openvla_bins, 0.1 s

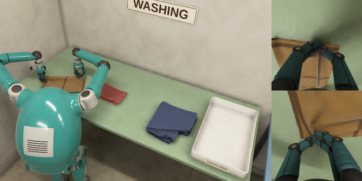R -476 -127 2059, -3 75 66, -100 -4 -1, 0, tips 0 -7 144, 12 4 146, -12 -2 145. L -768 -92 2004, -2 76 65, -3 -65 76, 0, tips 0 6 144, 12 1 145, -12 -6 146. Base. Camera 1297, 3 -75 -66

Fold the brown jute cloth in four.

128 128 128 128 128 128 1 128 128 128 128 128 128 128 128 128 128 128 128 128 128 128 0 128 128 128 128 128 128 128 128 128 128 128 128
